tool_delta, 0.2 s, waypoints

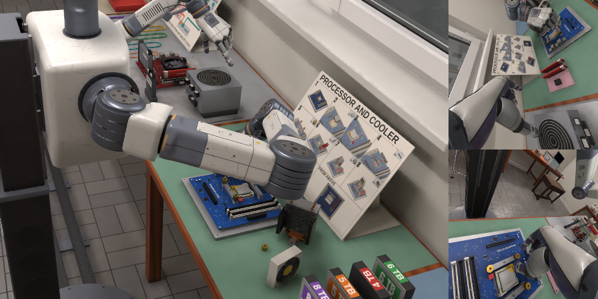R 88 923 1262, 0 100 0, -91 0 42, 16, tips 15 25 124, 16 69 126, 6 43 74, -10 40 66, -22 39 60. L 47 766 1637, 25 94 23, -68 0 73, 65, tips 15 7 124, 15 -101 125, 6 -44 74, -10 -40 66, -21 -39 60. Camera 1008, 5 56 83, 100 -8 0

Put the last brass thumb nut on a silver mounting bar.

R509488498500500481501t500500500i500500500m500500500r500500500l500500500 L500500500500500500499t500500500m500500499r500500500l500500500
